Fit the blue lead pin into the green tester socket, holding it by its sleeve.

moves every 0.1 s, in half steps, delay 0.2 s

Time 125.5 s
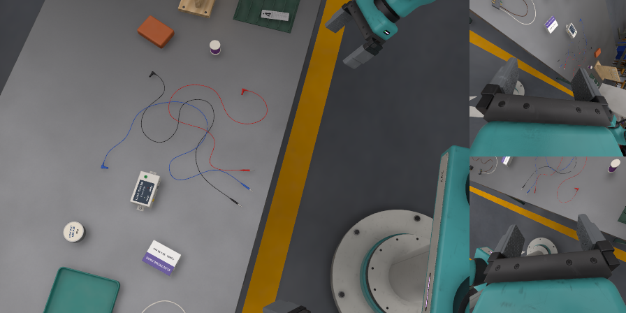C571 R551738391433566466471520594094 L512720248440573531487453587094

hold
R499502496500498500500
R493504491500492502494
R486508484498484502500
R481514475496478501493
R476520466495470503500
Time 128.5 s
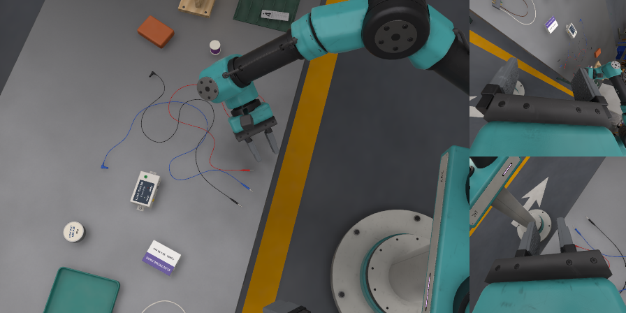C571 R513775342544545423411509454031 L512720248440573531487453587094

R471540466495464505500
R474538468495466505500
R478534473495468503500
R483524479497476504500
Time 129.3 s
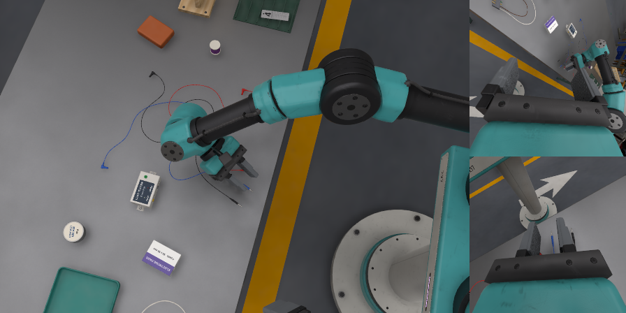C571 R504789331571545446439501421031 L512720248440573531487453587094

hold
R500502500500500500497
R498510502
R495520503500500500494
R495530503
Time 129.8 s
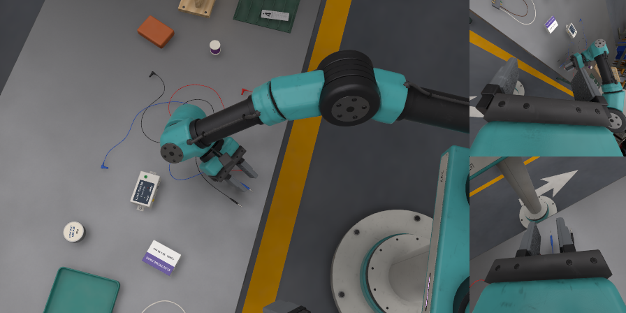C571 R504789331571546446440500420029 L512720248440573531487453587094

R497534504500500500496
R497530504
R498524502
R500516500
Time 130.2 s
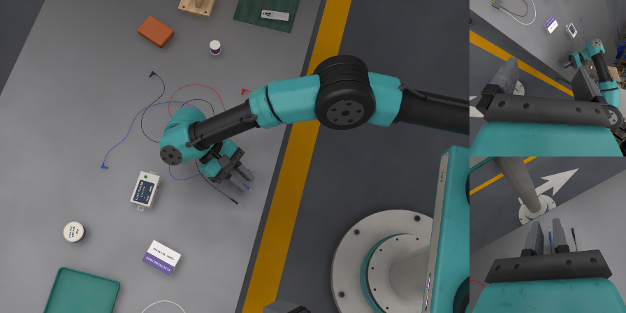C571 R503795332571546446440500420019 L512720248440573531487453587094

R500512500
hold
R500502500500500500497
hold
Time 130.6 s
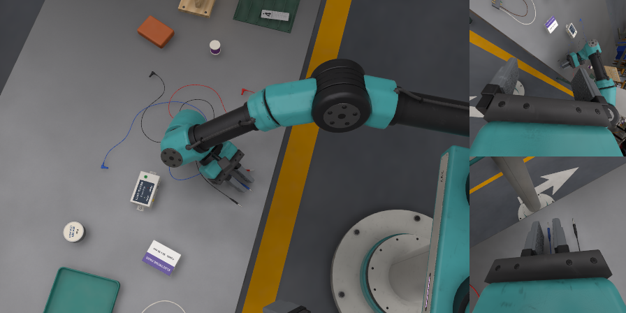C571 R503799332571545446440500420019 L512720248440573531487453587094

hold
hold
hold
R500502500500500500484
hold
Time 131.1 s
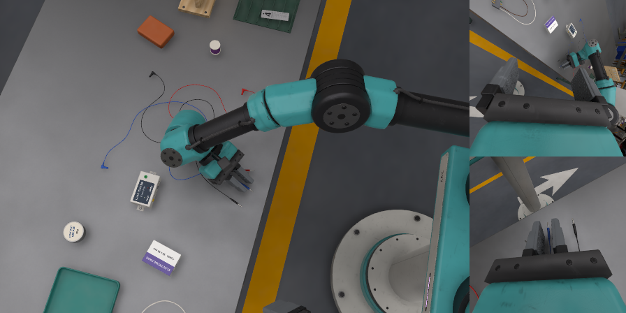C571 R503799332571545446440500420016 L512720248440573531487453587094

hold
hold
R502500500
R502494500
R498484500502498500500
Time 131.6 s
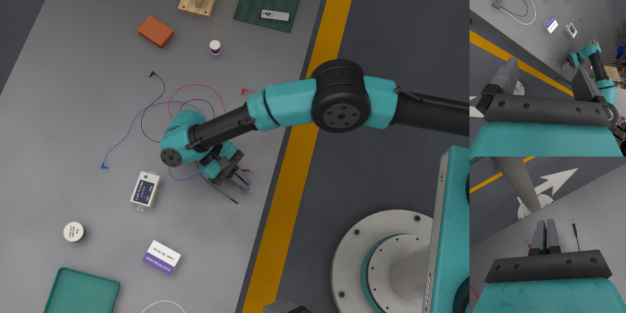C571 R502799332571545446440499420003 L512720248440573531487453587094

R496472499499496504500
R490464501499494508500
R483460504498490514500
R475462505497484522500
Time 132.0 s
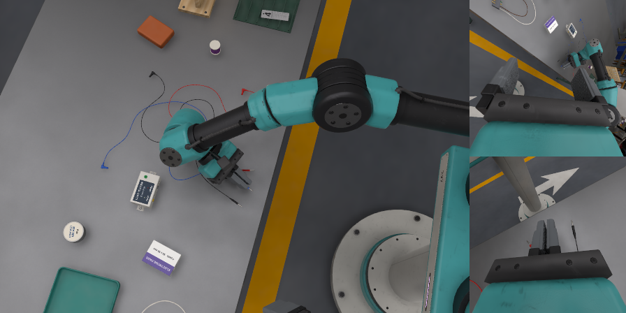C571 R502795332571546447441499419003 L512720248440573531487453587094

R469464506498482526500
R467468505498480528500
R467472507496478530500
R465474505496478532500
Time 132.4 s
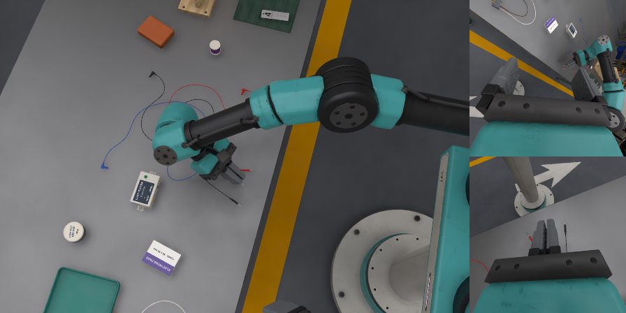C571 R497787333569556454450490414003 L512720248440573531487453587094

R463474505498480532500
R463478505498480530500
R465482505498478530500
R465484505498478530500
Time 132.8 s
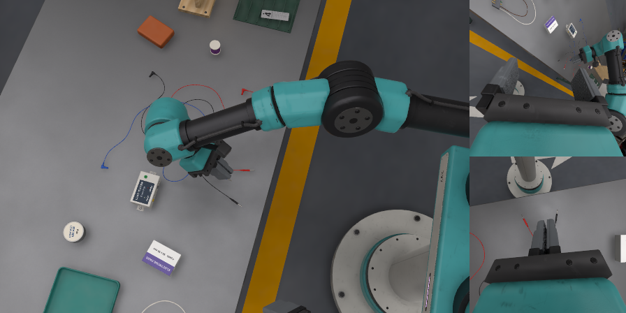C571 R489781335561570462468478408003 L512720248440573531487453587094

R463486507496480530500
R463488507496480530500
R463490505498480530500
R463492505498478532500
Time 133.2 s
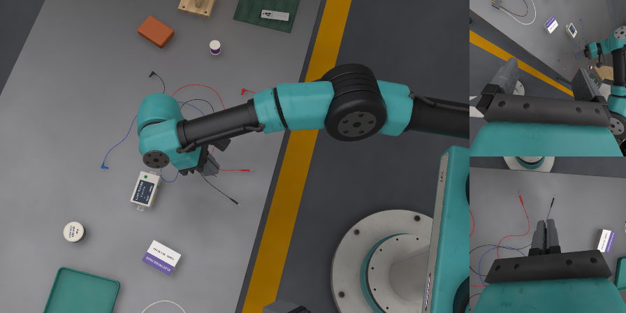C571 R482778336550581469489470405003 L512720248440573531487453587094

R461496505496478532500
R461498503496480530500
R461500503498480530500
R463502505498480532500
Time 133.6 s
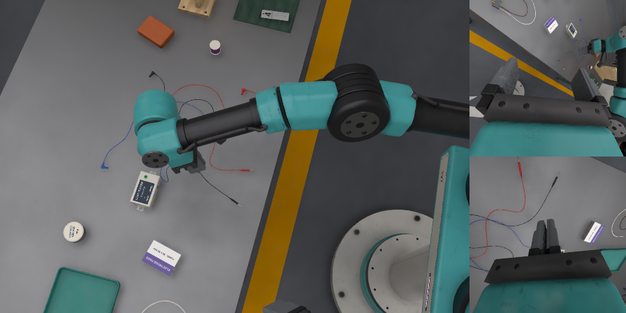C571 R474776337534590473511468406003 L512720248440573531487453587094

R463504505498478532500
R461506505496478530500
R461510503496480530500
R463512505498480530500
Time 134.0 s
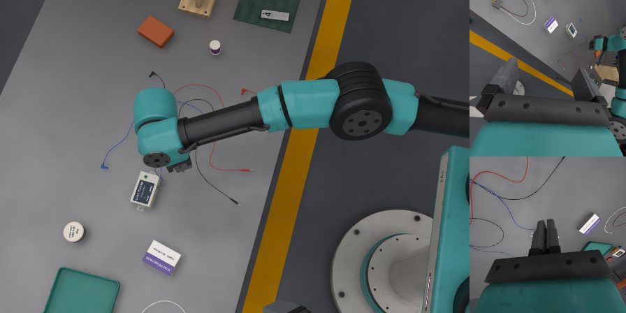C571 R465777338517595475533471410003 L512720248440573531487453587094

R463514503498480530500
R461516505496480532500
R461518505496480532500
R463522503498480532500
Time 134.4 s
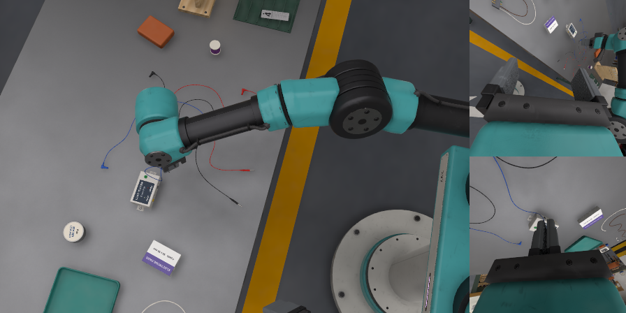C571 R457779339500597474552478418003 L512720248440573531487453587094

R463524503498480530500
R465524503496480528500
R469522502496482526500
R476516501497488520500
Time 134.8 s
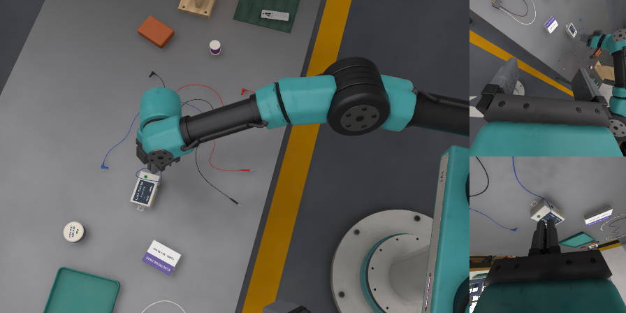C571 R449784339482594470568490428003 L512720248440573531487453587094

R484510502498492512500
R492508503499496506500
R498504502
hold
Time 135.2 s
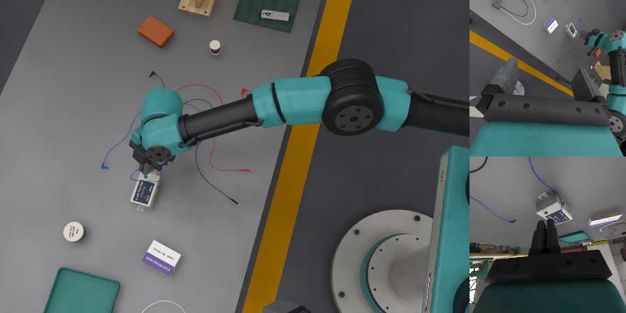C571 R443788340472590466576499435003 L512720248440573531487453587094

hold
R500506500
R502514500
R502518500
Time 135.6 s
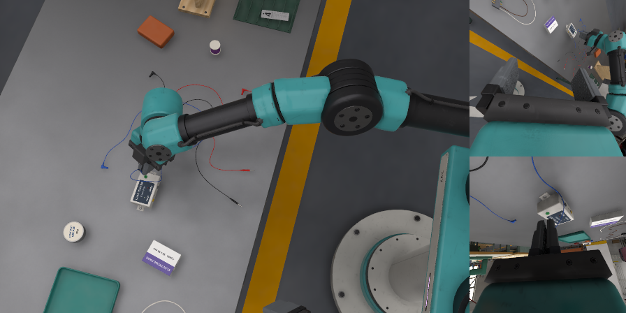C571 R443788340471589466576500435003 L512720248440573531487453587094

R502514500
R500508500
hold
hold
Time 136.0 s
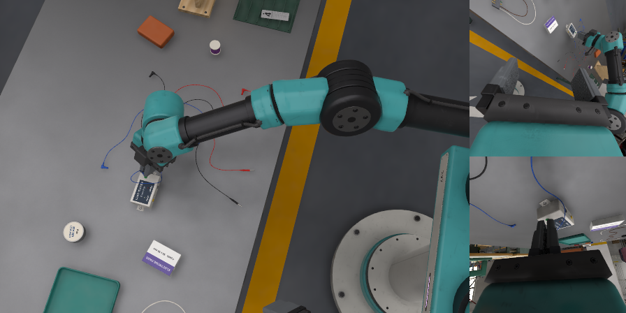C571 R444791340471589466576500435003 L512720248440573531487453587094

hold
R500502502
R500504502
R500506502
R498506500
R498508500
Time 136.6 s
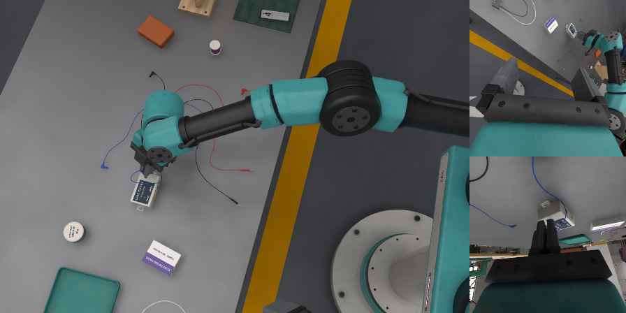C571 R443792340471589466576500435003 L512720248440573531487453587094

R500510500
R500514500
R500514500
R500514500
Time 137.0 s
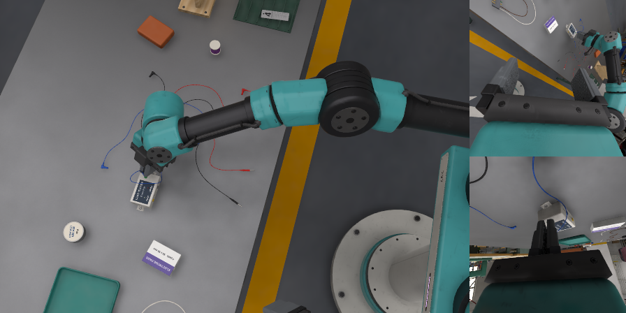C571 R443793340471589465576500435003 L512720248440573531487453587094

R500516500
R500518500502500500500
R500520500
R500520500
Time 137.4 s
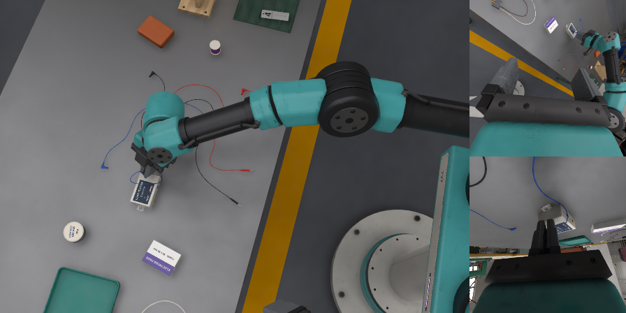C571 R443794340471589465576500436003 L512720248440573531487453587094

R500500500500500500500
hold
hold
hold
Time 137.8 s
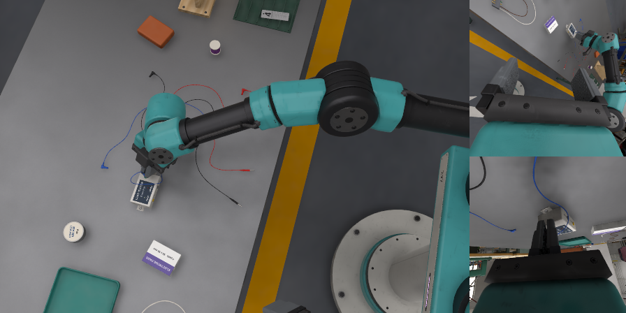C571 R443795340470589465577500436003 L512720248440573531487453587094

hold
hold
R500500500500500498500
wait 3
R500498500
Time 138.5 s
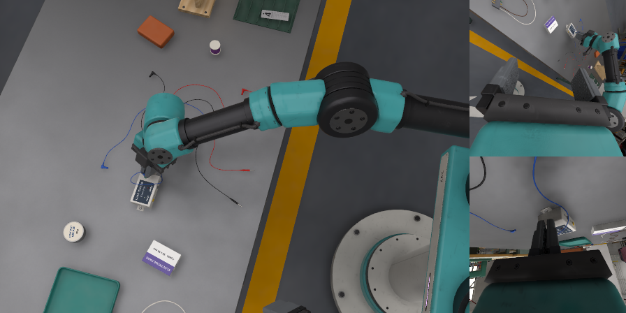C571 R443795340471589465577500436003 L512720248440573531487453587094

hold
hold
R500498500500500500515
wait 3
R502494502500500500505
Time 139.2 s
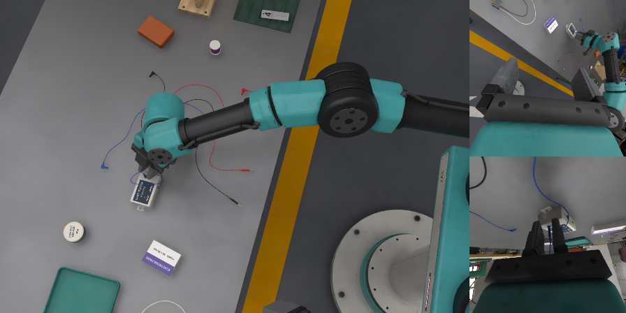C571 R443795340471589465577500436018 L512720248440573531487453587094

R503484505
R507464509500500500511
R512444514
R516430518500500500514
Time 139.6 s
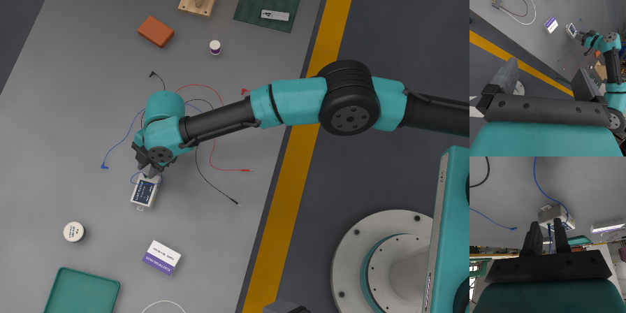C571 R444793341471589465577500436027 L512720248440573531487453587094

R516428518
R512438514500500500507
R509458509
R505478507
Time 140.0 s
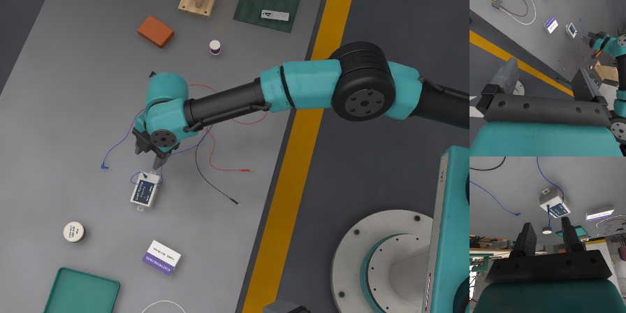C571 R447778345471589465577500436049 L512720248440573531487453587094

R501490504
hold
hold
hold
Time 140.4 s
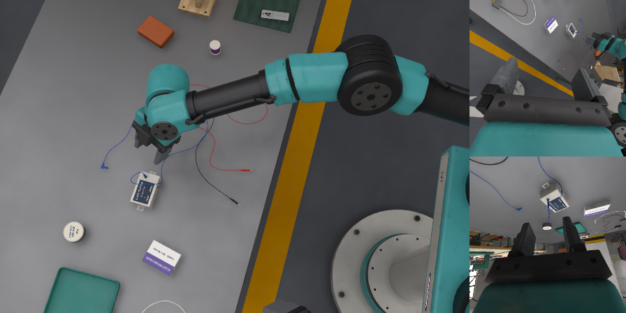C571 R448774346471589465577500436050 L512720248440573531487453587094

hold
hold
hold
hold
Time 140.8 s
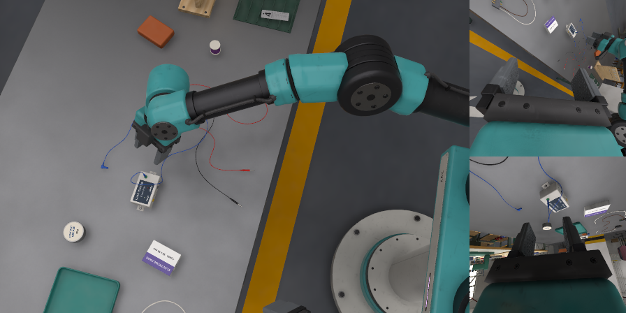C571 R448774346471589465577500436050 L512720248440573531487453587094

hold
hold
hold
hold
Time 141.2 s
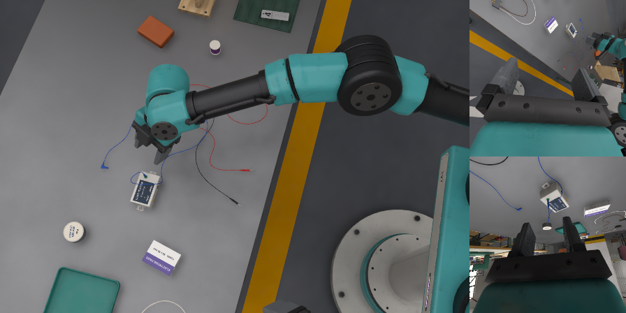C571 R448774346471589465577500436050 L512720248440573531487453587094

done
